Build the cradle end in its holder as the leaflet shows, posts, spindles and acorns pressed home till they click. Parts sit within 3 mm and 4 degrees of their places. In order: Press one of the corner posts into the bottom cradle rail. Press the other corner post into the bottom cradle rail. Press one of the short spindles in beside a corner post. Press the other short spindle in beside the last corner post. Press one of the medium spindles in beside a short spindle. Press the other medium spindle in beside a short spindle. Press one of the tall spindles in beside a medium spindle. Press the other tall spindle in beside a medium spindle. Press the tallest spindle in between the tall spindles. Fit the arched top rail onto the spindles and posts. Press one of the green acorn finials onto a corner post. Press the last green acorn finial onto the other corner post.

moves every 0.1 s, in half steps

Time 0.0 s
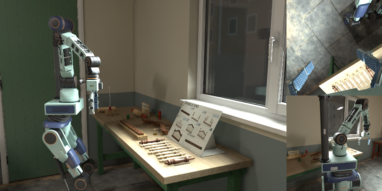C509 R429579622500600499498501600138e374471680

hold
hold
B500498501
B500495502
B500492503
B500489504
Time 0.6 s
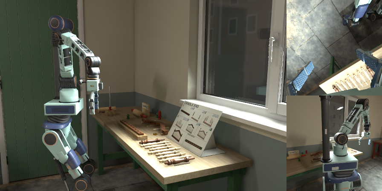C509 R429579620500600499497501600138e374471678

B500487505
B500485505
B500483506
B499480507
B499478508
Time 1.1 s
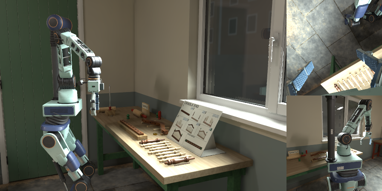C509 R432579612500600499495501600138e375471670

B500476509
B500474510
B500472511
B500471511
B500469512
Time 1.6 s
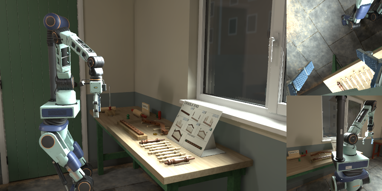C509 R437579600500600499491501600138e378471656

B500468512
B500465513
B500464513
B500464513
B500463514
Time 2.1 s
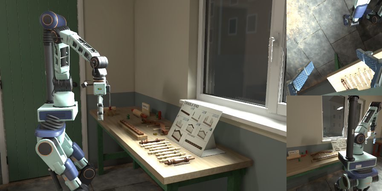C509 R444578585500600499486501599138e382471638

B500461515
B499460515
B499461514
B500461514
B500460515
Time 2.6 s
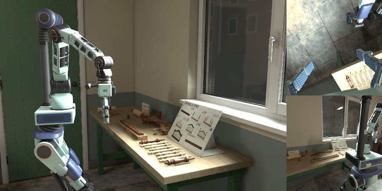C509 R453578569500600499480501598138e388471618

B500461515
B500461515
B500460515
B500461515
B500462514
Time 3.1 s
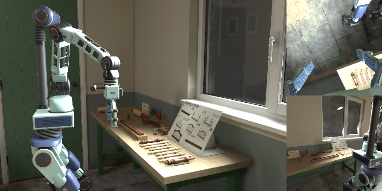C509 R462579553500600500475501597138e395471598

B500463514
B500464513
B500465513
B500466513
B500468512
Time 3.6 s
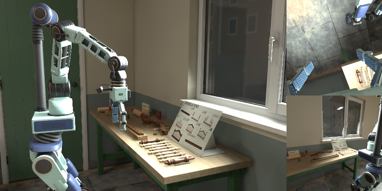C509 R472579539500600499470501595138e402471581

B500469512
B499470511
B499472510
B500474509
B500477509
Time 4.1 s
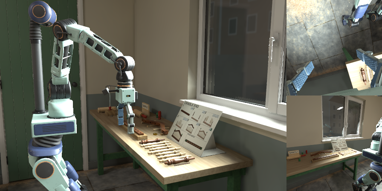C509 R480579528500600500466501594138e409471567

B500479508
B500481507
B500483506
B500485506
B500487505
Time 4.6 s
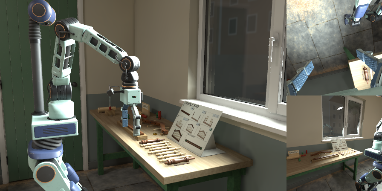C509 R485579522500600500464501593138e413471558

B500490504
B500493503
B500496502
B500498501
hold
hold
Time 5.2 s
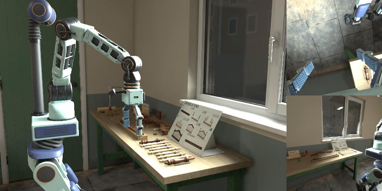C509 R487579520500600500463501593138e415471555

R500502500
R500514500e500514500
R500530500e500530500
R500542500e500540500
R500544500e502542499
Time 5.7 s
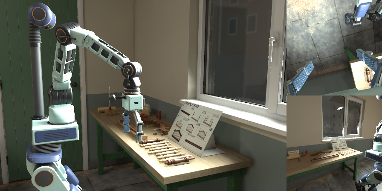C509 R487586520500600500463501593138e415476555

R500544500e500542500
R500532500e498536501
Re498520501
hold
hold
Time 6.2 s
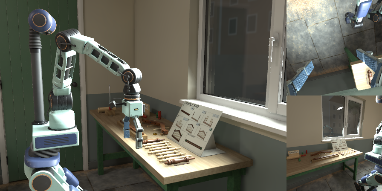C509 R487591520501600499463501593138e415483555

hold
R500502500
hold
R501502502500502500500
R504504503502506499500
R508508507503512501500
R513512511505518502500
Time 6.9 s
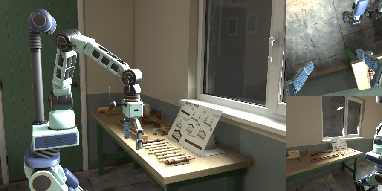C509 R487592521501600501467500595138e416484555

R516516516505524502500
R517518518506532503500e527508503
R523522521506538503500e532512505
R528526526509542504500e536516503
R528530530510546506500e540518503
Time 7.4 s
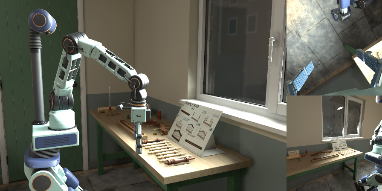C509 R493597526499600508499492600138e424487555

R532530533507552508500e544518505
R534536536506558511500e549522510
R536536537506560511500e552524515
R538538540505562513500e556526519
R540538544503564514500e556526524
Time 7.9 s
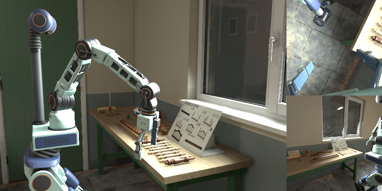C509 R503607536495599516552489585138e438494558

R541540546502568515500e558528530
R542540547498570517500e558530539
R543538549495570516500e556530544
R545538553494570517500e556532551
R547536552491570516500e553532555
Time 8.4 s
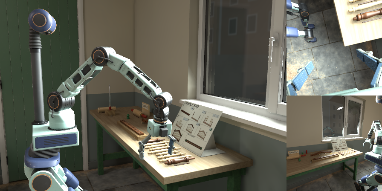C509 R515618549491598519594502534138e454502568

R548534554490570515500e550532561
R546530554488566511500e544532567
R547528556487564509500e539532570
R546524559487564509500e535532572
R545520557486560508500e529530573
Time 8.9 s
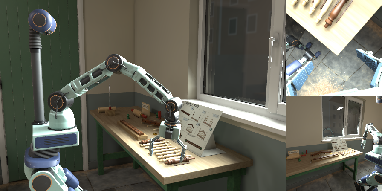C509 R528626565490598515595514471138e466512586

R546518562484556504500e524530576
R544514563485552502500e517528573
R543510561488548500500e512526571
R540506560489544497500e508524569
R537504562489542497500e504522564
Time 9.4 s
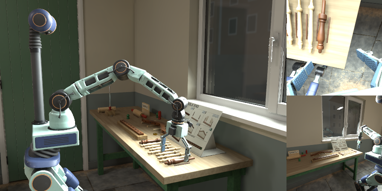C509 R539629581493599507569510428138e471520606

R533502560491536496500e501522559
R530502554493532495500e499520553
R525500550493528495500e498516547
R521500546495522496500e497516540
R516500537495516496500
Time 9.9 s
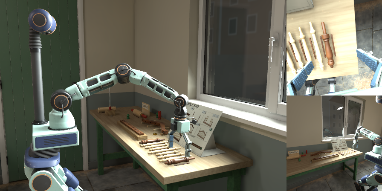C509 R547629596498600502545502411138e471526620

R511500528496514497500
R509498520498510496500
R504500511
hold
hold
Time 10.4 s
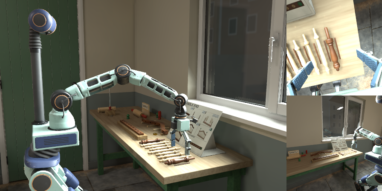C509 R549629601500600500538500408138e471527623

hold
R501504502500502500460
R501508502500502500460
R499510503500500500460
R499510503500500500460
R499510503500500500460
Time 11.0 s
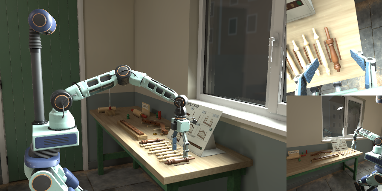C509 R549631601500600500538500407101e471528624

R499510503500500500460
R499508503500500500460
R499508503500500500465
R499510503
R499512503
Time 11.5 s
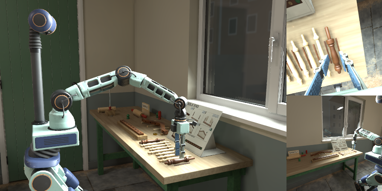C509 R549634602500600500538500407037e471529624

R500514500
R500516500
R500522500
R500524500
R500524500
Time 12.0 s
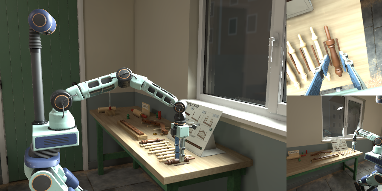C509 R549639602500600500538500407037e472532624

R500522500
R500514500
hold
hold
R500500500500500500463
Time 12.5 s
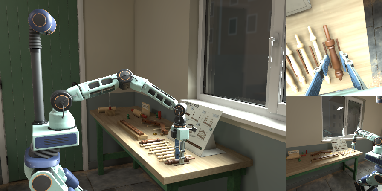C509 R549642602500600500538500407037e473534624

hold
hold
hold
hold
hold
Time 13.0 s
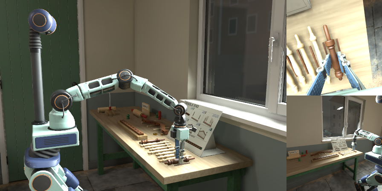C509 R549642602500600500538500407024e473534624

hold
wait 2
Re501486481
Re504480466
Re503480464
R500500500e503482464
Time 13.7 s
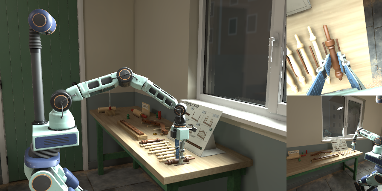C509 R549642602500600500538500407024e473530618

Re502482462
R498484501503500496500
R498464501505500493500
R493438508507500484500
R486424519510500476500
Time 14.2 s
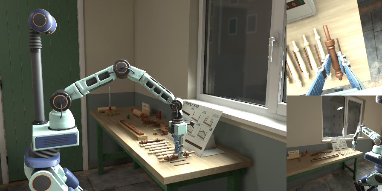C509 R548633603509599504538500407024e470519613

R473432547512500473500
R459454571513500470500
R452472586513500470500
R446474589513500470500
R450476583514500472500
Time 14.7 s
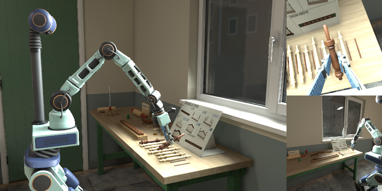C509 R536621624538591515538500407024e452494612

R456478573513500474500
R462480567512498477500
R462480564511498478500
R464478563511500478500e507508414
R462476571512500475500e514516438
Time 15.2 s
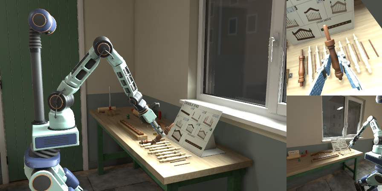C509 R525616642558578523537500407024e447489592

R457476583514498472500e521524463
R454472590514498467500e531530490
R450472592516498466500e538534515
R448472593516498466500
R450474592515500469500
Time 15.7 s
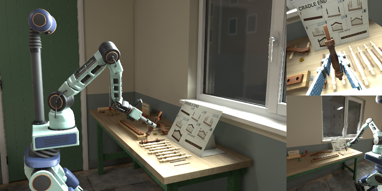C509 R512608666578554532538500408024e456497592

R449474590515500469500
R448474593514500467500
R449476590513500465500
R450480592513500465500
R455492589512500468500
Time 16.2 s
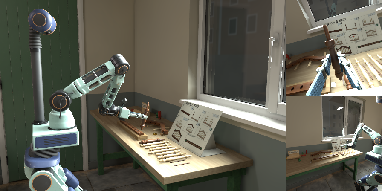C509 R498601691590524537538501408024e466513617

R460508588511500471500
R470526583510500476500
R480540575507498480500
R487542564507498484500
R490534549505498488500
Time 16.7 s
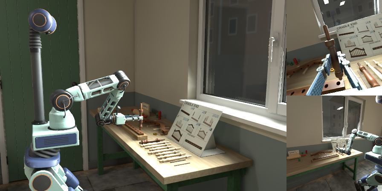C509 R492609711592503538538501408024e465537643

R494522531503500494500
R496510514501500497500
hold
hold
hold
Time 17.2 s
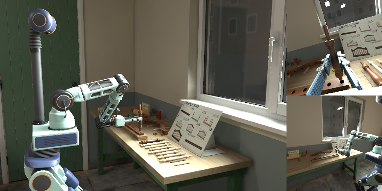C509 R491611714592500538538501408024e464542648

R501506497502500499500
R501514497503500496500
R502514499
R500510500
R500510500
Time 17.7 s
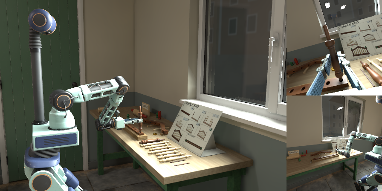C509 R492614713592498538538501408024e464545649

R500512500
R500516500
R499522498
R499526498
R500524500
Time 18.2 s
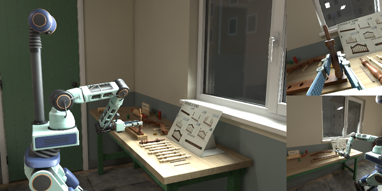C509 R492619713592497538538501408024e464550650

R500524500
R500530500
R500530500
hold
hold
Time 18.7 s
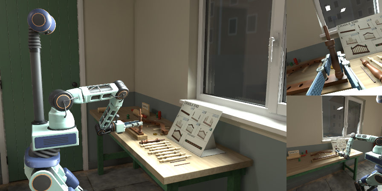C509 R492619713592494538538502408024e463552651

R499514498
R500502500495500507513e499478498
R500500500
hold
hold
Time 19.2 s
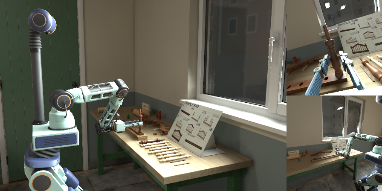C509 R492619713592498538538501408037e463549651

R496498497
R482494492499500503500
R464488485
R441480476499500503500e491484509
R425476468497500506500e460452538
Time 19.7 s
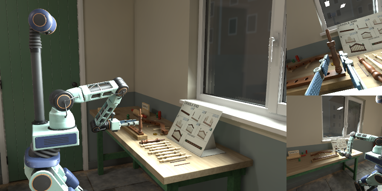C509 R482616709592501538538501408037e462547651

R434480463493500513500e462434530
R457486467491502521500e488442495
R493500472489502529500
R518510479486502533500
R532516484486502533500
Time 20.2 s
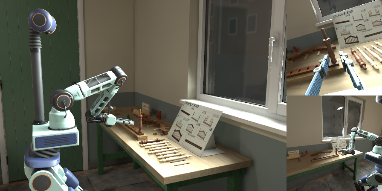C509 R477615702589527537538501407037e460531647

R536518487485500536500
R538516486485500536500
R537514484487500535500
R536516487487500535500
R536516487485498536500
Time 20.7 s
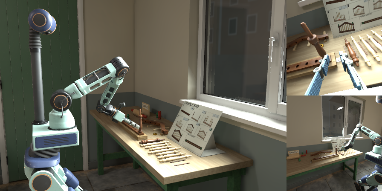C509 R487620698575558531537501407037e465516626

R536514487484498534500
R535514485486500533500
R535516485487500535500
R535516485485500536500
R536514487487500535500
